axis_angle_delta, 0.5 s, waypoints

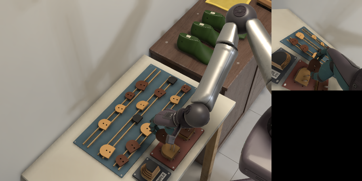R 425 155 89, 1 0 -100, 100 0 1, 47, tips 15 15 124, 24 78 125, 6 78 125, -10 42 56, -22 41 51. Base. Camera 29 710 1211, 42 -46 -78, -79 -61 -6

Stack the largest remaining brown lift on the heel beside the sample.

position: -3.4 0.4 -0.4; rotation: 0.14 -0.68 -0.72 0.6; gripper: 3.3; thumb: 0.1 1.7 -0.3; index: -0.1 -0.9 -0.1; middle: 0.0 -0.9 -0.2; ring: 0.0 0.0 0.0; little: 0.0 0.0 0.0
